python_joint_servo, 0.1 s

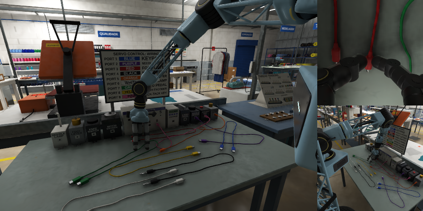R joints 37 74 39 90 -57 34 -125, 775 -88 29, 7 14 -99, -89 46 0, 6, tips 0 -17 175, 30 99 175, 0 12 177, -30 99 174. Torso joints 712. Camera 196 412 451, 61 -73 -30, -77 -64 -1
arm.servo_j([0.641, 1.293, 0.673, 1.565, -0.999, 0.587, -2.177])
arm.gripper.move(0.006)
arm.move_thumb(0.000, -0.017, 0.175)
arm.move_index(0.030, 0.099, 0.175)
arm.move_middle(0.000, 0.012, 0.177)
arm.move_ring(-0.030, 0.099, 0.174)
torso.move(0.712)

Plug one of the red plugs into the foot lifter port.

arm.servo_j([0.622, 1.280, 0.686, 1.571, -1.000, 0.599, -2.148])
arm.gripper.move(0.000)
arm.move_thumb(0.000, 0.009, 0.162)
arm.move_index(0.030, 0.098, 0.176)
arm.move_middle(0.000, -0.026, 0.154)
arm.move_ring(-0.030, 0.095, 0.176)
torso.move(0.715)
